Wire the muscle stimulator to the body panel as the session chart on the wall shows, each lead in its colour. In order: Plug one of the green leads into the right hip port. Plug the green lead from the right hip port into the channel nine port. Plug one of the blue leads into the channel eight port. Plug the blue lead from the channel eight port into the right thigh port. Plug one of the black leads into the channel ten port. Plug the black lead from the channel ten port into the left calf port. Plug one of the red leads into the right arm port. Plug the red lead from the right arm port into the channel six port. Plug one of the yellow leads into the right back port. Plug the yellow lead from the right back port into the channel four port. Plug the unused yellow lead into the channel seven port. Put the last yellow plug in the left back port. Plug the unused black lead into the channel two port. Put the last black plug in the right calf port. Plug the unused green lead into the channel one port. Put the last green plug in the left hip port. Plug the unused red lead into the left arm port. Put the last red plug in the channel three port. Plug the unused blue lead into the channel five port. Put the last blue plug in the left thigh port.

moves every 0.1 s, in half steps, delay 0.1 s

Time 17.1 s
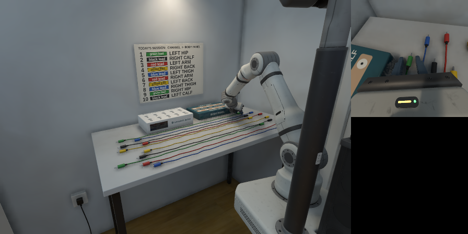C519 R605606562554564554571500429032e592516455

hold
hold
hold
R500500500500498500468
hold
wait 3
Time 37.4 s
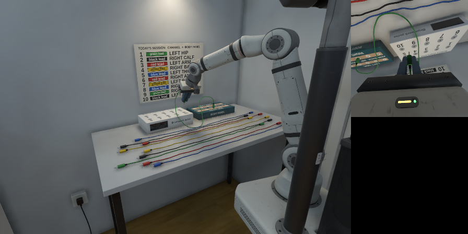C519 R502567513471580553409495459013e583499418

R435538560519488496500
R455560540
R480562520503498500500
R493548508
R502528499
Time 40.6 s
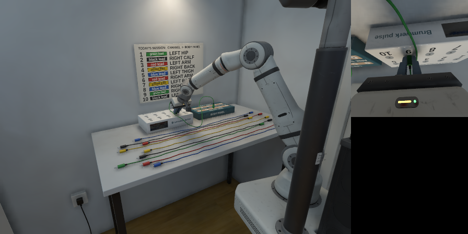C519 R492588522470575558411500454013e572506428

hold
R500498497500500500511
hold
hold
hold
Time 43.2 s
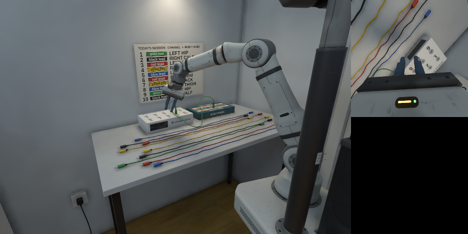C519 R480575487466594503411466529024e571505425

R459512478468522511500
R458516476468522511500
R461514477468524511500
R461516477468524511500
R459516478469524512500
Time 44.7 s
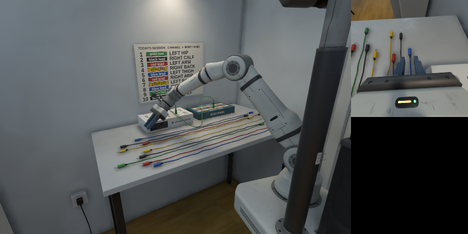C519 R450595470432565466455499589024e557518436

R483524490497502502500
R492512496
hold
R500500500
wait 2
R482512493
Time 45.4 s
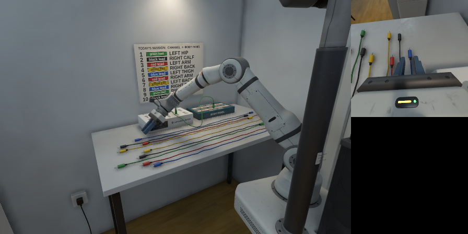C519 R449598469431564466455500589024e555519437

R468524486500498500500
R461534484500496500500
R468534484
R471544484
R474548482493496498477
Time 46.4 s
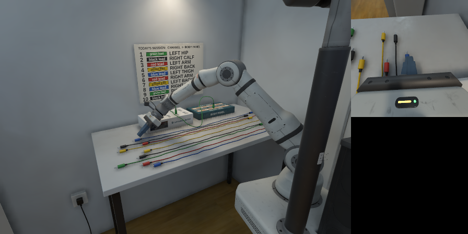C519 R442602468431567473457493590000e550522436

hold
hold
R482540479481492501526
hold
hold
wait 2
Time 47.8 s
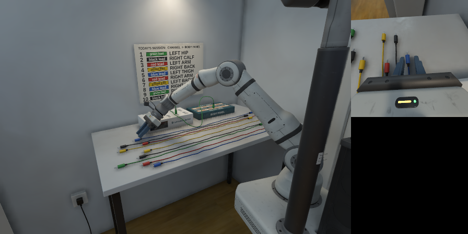C519 R442601467431566470456496590026e550522436

R498492494
hold
hold
hold
R516492505498508501500
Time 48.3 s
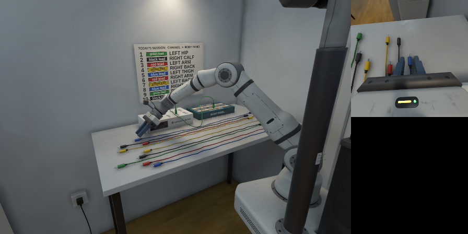C519 R442600466432565465454499589026e550523437

R530486510498514501500
R538486514500516500500
R533494511499510498500
R520498507499506498500
R512498503
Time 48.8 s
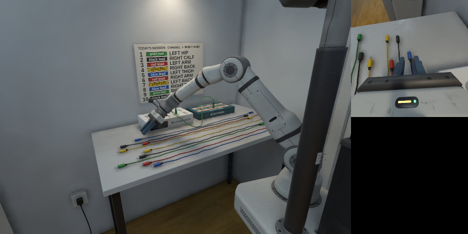C519 R448598469429564471462500593026e556517435

hold
hold
hold
R482514493
R468526486
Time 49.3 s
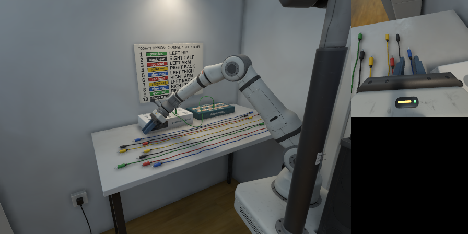C519 R449598469429564471463500593026e555518435

R461536484
R467534485
R476528490
R482524493
hold
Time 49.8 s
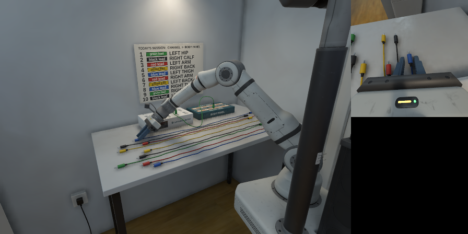C519 R441606466429564471463501593026e549523436

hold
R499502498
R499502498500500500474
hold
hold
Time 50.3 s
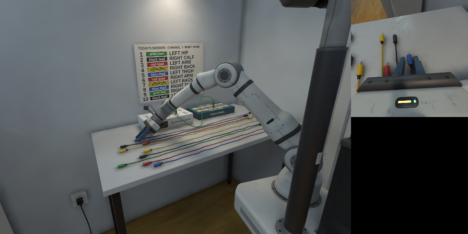C519 R440606465429564471463500593014e549523436

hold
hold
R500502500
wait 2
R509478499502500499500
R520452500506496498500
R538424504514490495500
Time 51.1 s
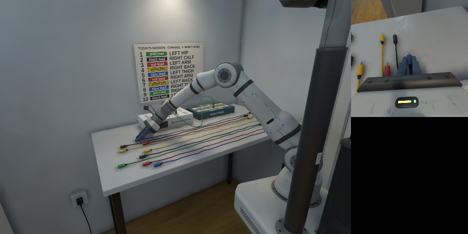C519 R441604465429565472463500593013e551521434

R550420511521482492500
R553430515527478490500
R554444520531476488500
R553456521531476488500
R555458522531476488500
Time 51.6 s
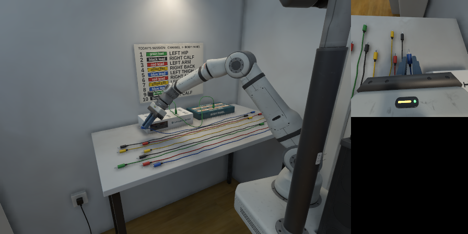C519 R455586469440576476445483582013e561512430

R555464522531476488500
R557466523531476488500
R557468523531476488500
R558470522532476486500
R558470522532476486500
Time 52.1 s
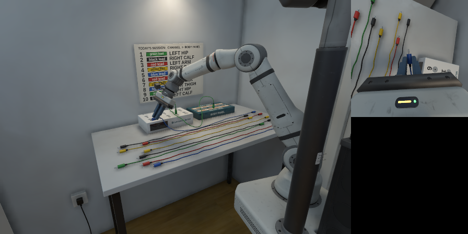C519 R468578474451586486429470564013e568506426

R555470522531476488500
R555470522531476488500
R557472520531476488500
R557470520532476489500
R557470520532476489500
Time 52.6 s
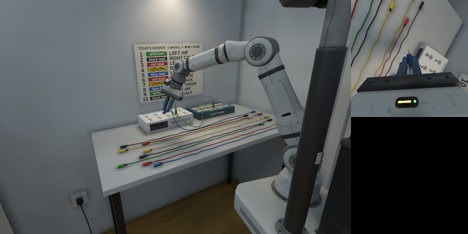C519 R482571480462592501415464539013e576501420

R554470523531476488500
R552472527531476488500
R544472537531476488500
R537472544532476486500
R519474553532476486500
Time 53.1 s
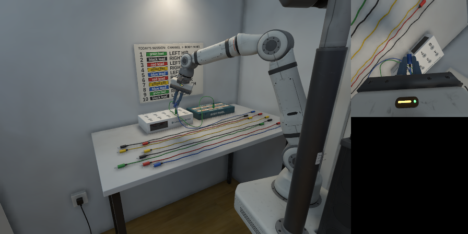C519 R495564487468593519406466510013e583498415

R500480557531476488500
R482486560532476489500
R471490558532476489500
R462492553532476489500
R455498550532476489500
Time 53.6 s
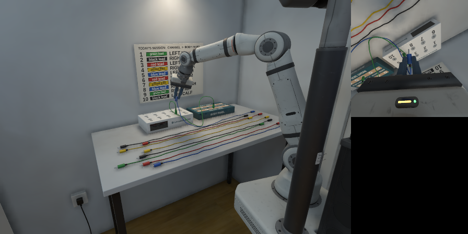C519 R492559502472588537404477482013e578501419

R454502549532476489500
R455508547532476489500
R459534542532478489500
R466562535530480490500
R477584519520484493500
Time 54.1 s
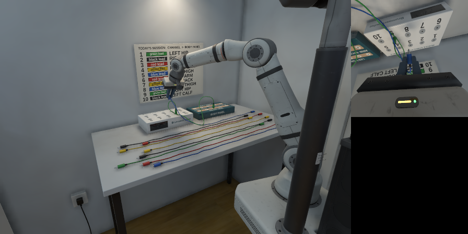C519 R481564513471579554409495459013e570505424

R492590506510492497500
R500574500
R502552499
R502526499
R502514499
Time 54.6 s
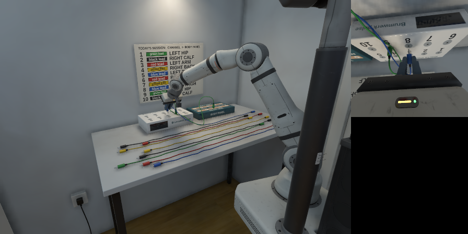C519 R479581515470575558411500454013e567507426

hold
hold
hold
hold
R500500500
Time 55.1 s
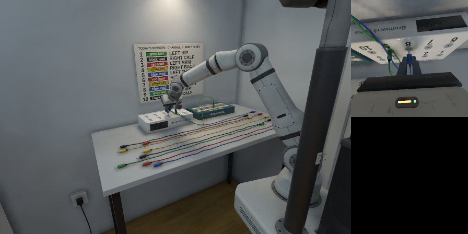C519 R479582515470575558411500454013e566507426

hold
hold
hold
hold
hold
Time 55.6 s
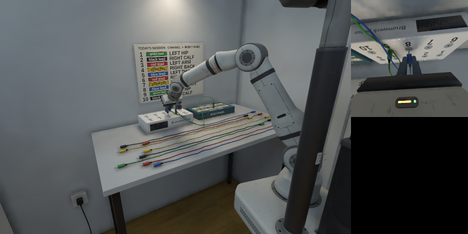C519 R479582515470575558411500454013e566507426

R500474500
R500446500497502500500
R502424499492508503500
R502424499486516505500
R505436494480522507500
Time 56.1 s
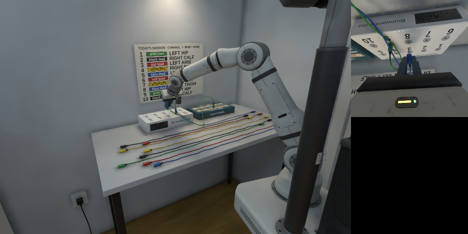C519 R479572515471577557410497457013e568506425

R512452489478524507500
R520472483478524507500
R527486476479524508500
R529500472479526508500
R530510470478526507500
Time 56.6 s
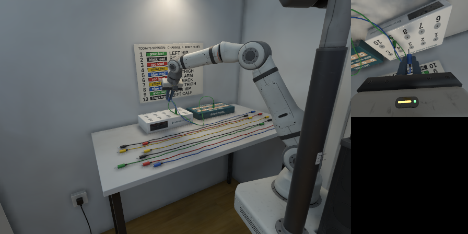C519 R485563510477586546403484481013e570505424

R530516473478524507500
R532518472478524507500
R530518470478524507500
R529518472478526507500
R530518473478526507500
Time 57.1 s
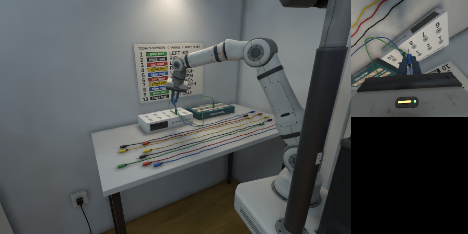C519 R491567504480592534403478503013e574503423

R530518473478524507500
R529518472478524507500
R529518472478524507500
R530518473478526507500
R530518473478526507500
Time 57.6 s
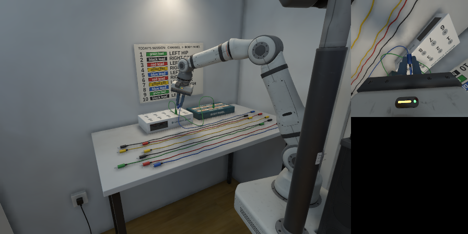C519 R499572497481596521407475529013e578501422

R530518473479524508500
R532516472479524508500
R532518472478524507500
R529518472478524507500
R529518472478524507500
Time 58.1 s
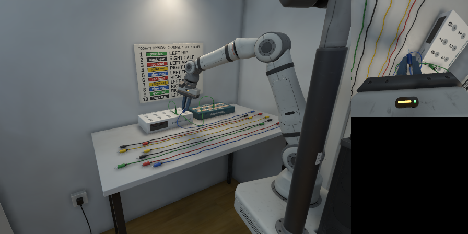C519 R506576490478597507418477552013e583499420

R529516472479526505500
R530518473478526507500
R530520473478524507500
R530520473479524508500
R527522473478524507500
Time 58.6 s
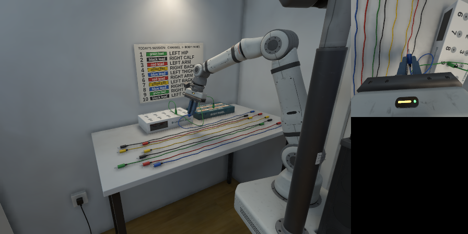C519 R515582482471595493434486574013e588498418

R528522474478524507500
R525526477478524507500
R519538479479526508500
R510554480480524507500
R491564481485516503500
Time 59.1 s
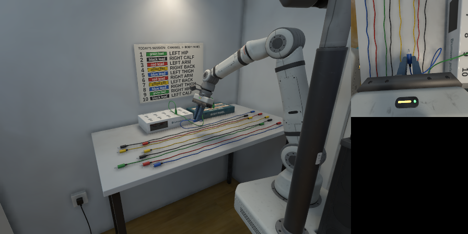C519 R520589477463591483451496587013e590497418

R473566483
R465558483498502501500
R469546485
R478532487
R483522490500500500513
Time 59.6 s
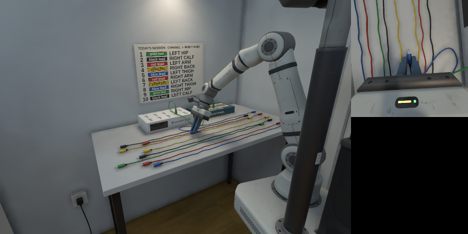C519 R514603473461590480455500590013e584500423

R492510496
R497504500
hold
hold
hold
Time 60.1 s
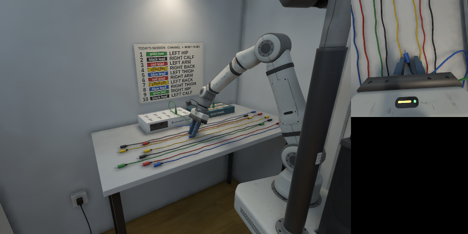C519 R512605472461590480456500590026e583500424

R500498500
R504488502
R515466507
R521452509
R523450511
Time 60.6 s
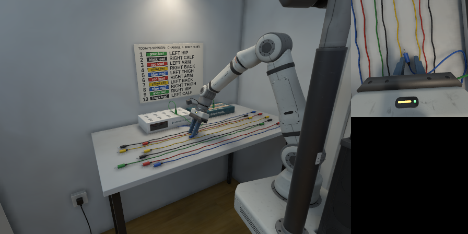C519 R514600473461590481456500590026e586499422

R516464508
hold
hold
hold
hold
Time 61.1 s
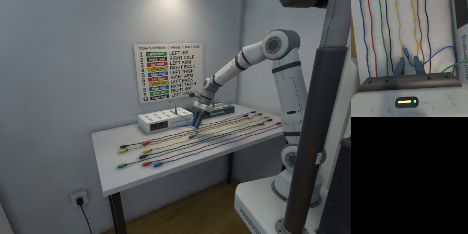C519 R516595474461590480456500590026e588498420

hold
hold
hold
hold
hold
